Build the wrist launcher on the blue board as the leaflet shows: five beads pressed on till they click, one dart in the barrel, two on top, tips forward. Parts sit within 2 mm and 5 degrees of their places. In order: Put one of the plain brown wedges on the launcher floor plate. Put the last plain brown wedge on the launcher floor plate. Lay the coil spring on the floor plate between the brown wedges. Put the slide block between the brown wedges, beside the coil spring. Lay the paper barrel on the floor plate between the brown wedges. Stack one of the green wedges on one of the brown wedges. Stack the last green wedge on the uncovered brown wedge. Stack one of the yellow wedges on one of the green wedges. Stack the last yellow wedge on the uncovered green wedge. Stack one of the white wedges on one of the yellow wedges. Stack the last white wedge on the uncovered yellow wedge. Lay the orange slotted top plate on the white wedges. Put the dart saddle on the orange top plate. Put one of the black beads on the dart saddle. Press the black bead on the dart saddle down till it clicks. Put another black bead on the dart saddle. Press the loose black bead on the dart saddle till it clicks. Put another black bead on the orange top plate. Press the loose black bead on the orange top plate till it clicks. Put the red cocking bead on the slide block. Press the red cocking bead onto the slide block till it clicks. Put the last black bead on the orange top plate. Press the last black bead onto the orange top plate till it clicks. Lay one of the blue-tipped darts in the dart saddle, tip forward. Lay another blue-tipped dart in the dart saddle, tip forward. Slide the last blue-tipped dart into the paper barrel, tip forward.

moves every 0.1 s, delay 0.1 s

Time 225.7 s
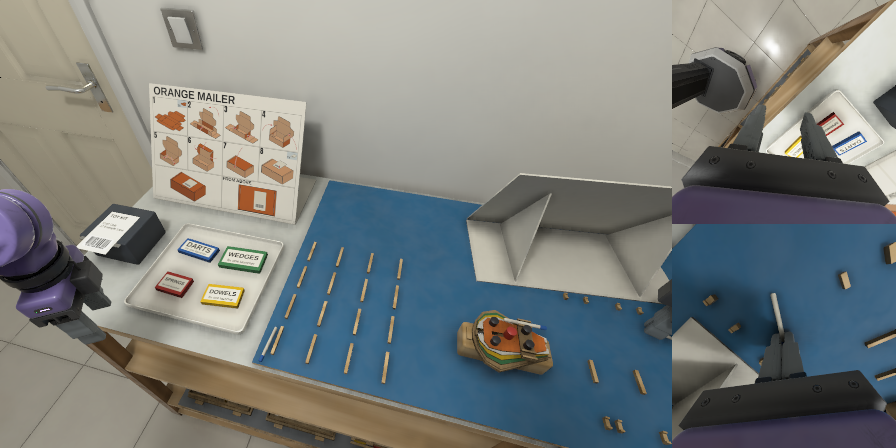C546 R654654326499600501444500417006e631569251 L404623312500600500468500595050e367590240

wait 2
R494484498500493500500
R488467496500484500500
R481453494500469500500
R476451492500457500500
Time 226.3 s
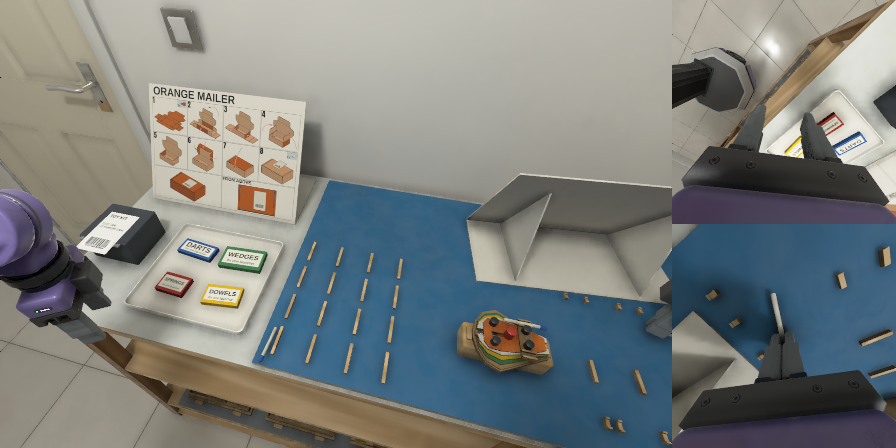C546 R651646325499600501457501410006e632568246 L404623312500600500468500595050e367590240

R473455492500448500500
R472461491499445500500
R471467491499444499500
R469473490499444499500
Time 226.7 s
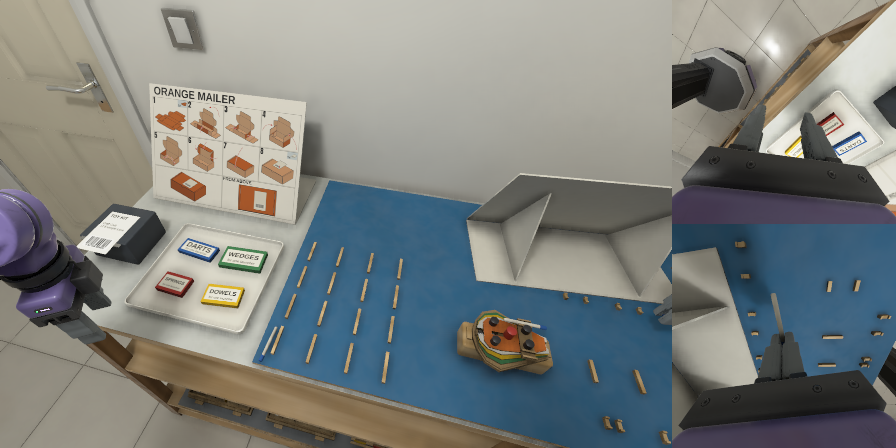C546 R642632323499600501516501401006e634571239 L404623312500600500468500595050e367590240

R467479490500444500500
R465485489500444500500
R465490489500444500500
R465494489500444500500e501513493
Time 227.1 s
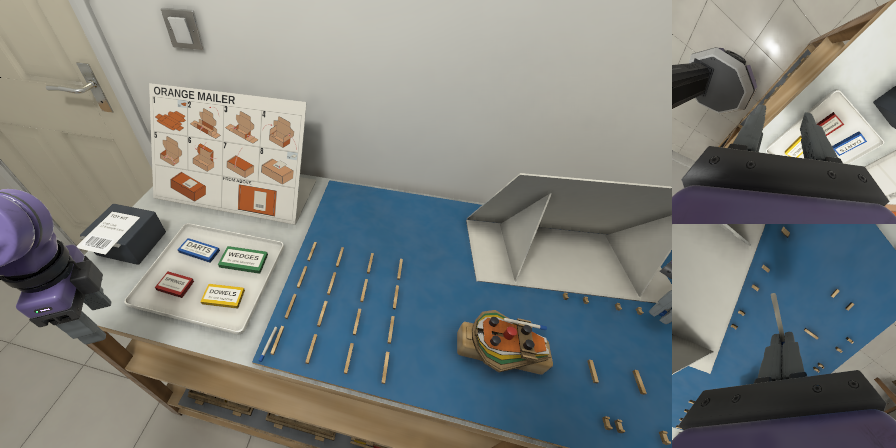C546 R631626319500600501573501431006e634577235 L404623312500600500468500595050e367590240

R465497489500444500500e501508494
R464499489499444500500e499505496
R464500489500444500500e500506496 L500500500
R464500489500445500500
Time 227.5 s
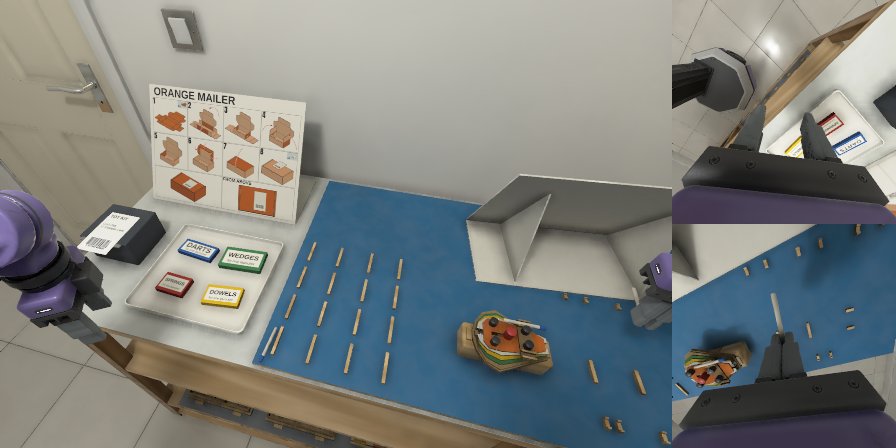C546 R621626316500600500598500481006e634580233 L404623312500600500468500595050e367590240

R463500489500445500500
R462500488500445500500
R460500488500444500500
R458500487499444500500
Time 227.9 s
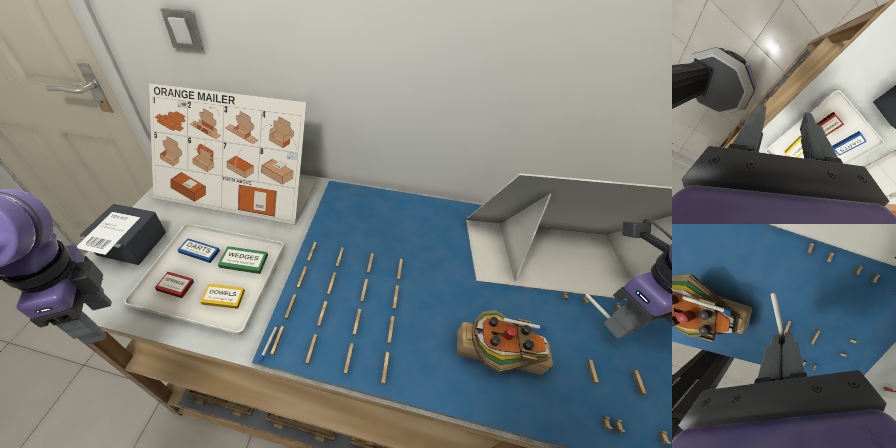C546 R608625312500600501590499544006e634581233 L404623312500600500468500595050e367590240

R454501486499444500500
R452502485499446500500
R455508486500455501500
R463513489500466501500
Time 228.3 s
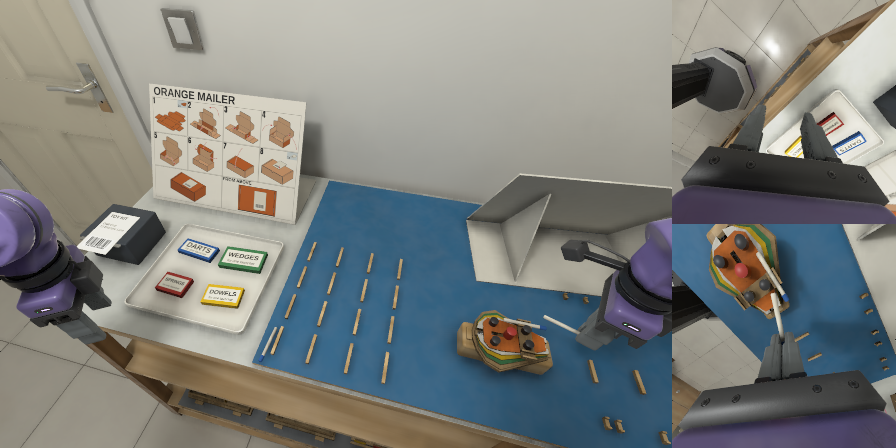C546 R591626307501600500540499592006e634577235 L404623312500600500468500595050e367590240

R477513493500480501500
hold
hold
hold
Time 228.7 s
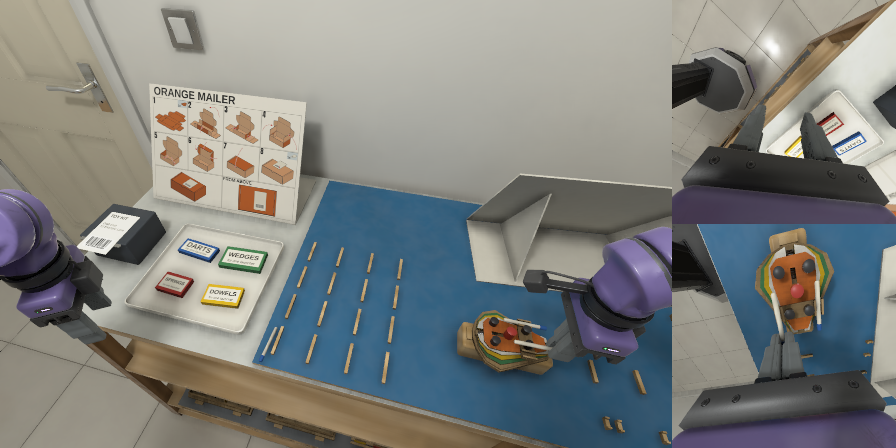C546 R585630305500600500523500597006e634575236 L404623312500600500468500595050e367590240

hold
hold
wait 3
R499509500500500502500
R499518500500500504500
